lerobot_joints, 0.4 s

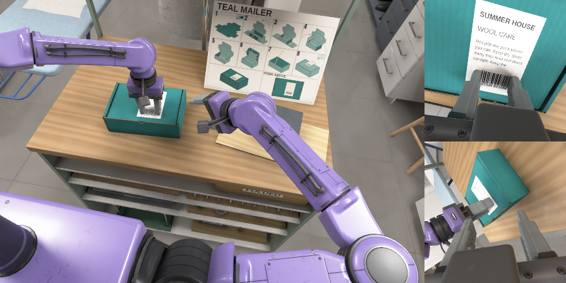R joints 145 78 43 126 -51 -48 84, 485 -184 184, 43 64 -64, -36 -53 -77, 60. L joints 121 2 52 74 -23 -83 86, 537 -11 89, 0 0 -100, 15 -99 0, 40. Torso joints 663. Camera 13 -270 749, 56 6 -83, 18 -98 6
{"right_j1.pos": 144.9, "right_j2.pos": 78.2, "right_j3.pos": 42.9, "right_j4.pos": 126.0, "right_j5.pos": -50.8, "right_j6.pos": -48.4, "right_j7.pos": 83.6, "right_grip.pos": 64, "left_j1.pos": 121.3, "left_j2.pos": 1.9, "left_j3.pos": 52.4, "left_j4.pos": 74.0, "left_j5.pos": -23.4, "left_j6.pos": -82.7, "left_j7.pos": 85.8, "left_grip.pos": 43, "t1.pos": 662.9}

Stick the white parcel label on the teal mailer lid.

{"right_j1.pos": 144.7, "right_j2.pos": 77.9, "right_j3.pos": 43.0, "right_j4.pos": 125.5, "right_j5.pos": -50.4, "right_j6.pos": -48.3, "right_j7.pos": 83.1, "right_grip.pos": 64, "left_j1.pos": 120.9, "left_j2.pos": 1.6, "left_j3.pos": 52.2, "left_j4.pos": 73.9, "left_j5.pos": -23.5, "left_j6.pos": -82.3, "left_j7.pos": 85.7, "left_grip.pos": 43, "t1.pos": 662.8}
